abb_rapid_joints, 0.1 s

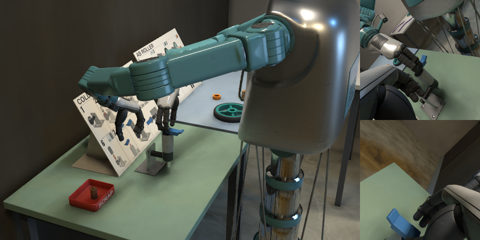R joints 61 4 -81 84 69 -57 -16, 363 136 183, -1 0 -100, -1 100 0, 29, tips 15 25 124, 21 70 125, 4 68 125. L joints 81 55 -99 82 125 -69 -92, 424 278 208, 0 0 -100, 30 96 0, 51, tips 15 -14 124, 21 -80 125, 4 -80 125. Torso joints 480. Base. Camera -300 1354 886, 41 -80 -44, -89 -45 -1
T_ROB_R: MoveAbsJ [61.3,4.2,-81.3,84.3,69.1,-56.6,-16.1], vmax, fine, tool0;
T_ROB_R: g_MoveTo 29.4;
T_ROB_R: Set_thumb [15.3,24.6,124.4];
T_ROB_R: Set_index [21.4,69.9,125.4];
T_ROB_R: Set_middle [4.2,68.0,125.5];
T_ROB_L: MoveAbsJ [81.2,55.1,-98.6,82.2,125.2,-69.3,-92.5], vmax, fine, tool0;
T_ROB_L: g_MoveTo 51.0;
T_ROB_L: Set_thumb [15.3,-13.9,124.4];
T_ROB_L: Set_index [21.4,-79.8,125.1];
T_ROB_L: Set_middle [4.2,-80.1,125.4];
Set_torso [479.6];
Set_base [0.0,0.0,0.0];

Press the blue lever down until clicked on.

T_ROB_R: MoveAbsJ [60.2,4.0,-81.8,83.2,68.5,-55.6,-17.1], vmax, fine, tool0;
T_ROB_R: g_MoveTo 21.7;
T_ROB_R: Set_thumb [15.3,28.6,124.4];
T_ROB_R: Set_index [21.4,64.9,125.4];
T_ROB_R: Set_middle [4.2,63.0,125.5];
T_ROB_L: g_MoveTo 51.6;
T_ROB_L: Set_thumb [15.1,-14.0,124.4];
T_ROB_L: Set_index [21.4,-80.2,125.6];
T_ROB_L: Set_middle [3.7,-79.3,125.3];
Set_base [0.1,0.0,0.0];
